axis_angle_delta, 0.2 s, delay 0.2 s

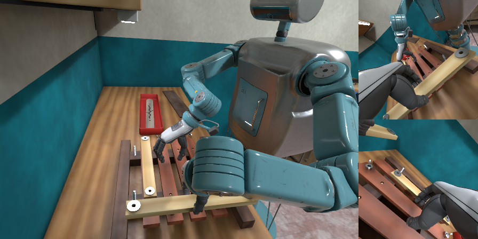R 488 147 90, 0 1 -100, 100 -4 0, 44, tips 15 17 125, 21 76 125, 4 76 126. L 483 371 150, 0 0 -100, 4 100 0, 30, tips 16 -23 124, 22 -68 126, 5 -69 126. Base. Camera 614 654 520, -24 -85 -47, -97 23 8

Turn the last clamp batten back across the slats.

right position: 6.4 -2.0 0.1; rotation: -0.70 -0.12 0.71 0.7; gripper: 4.4; thumb: 0.0 -0.1 0.0; index: 0.0 -0.1 0.0; middle: 0.0 0.0 0.0
left position: 0.0 0.0 0.0; gripper: 1.6; thumb: 0.2 -2.6 -0.8; index: -0.1 1.6 -0.5; middle: 0.0 0.9 -0.3
base: 0.0 0.0 0.0
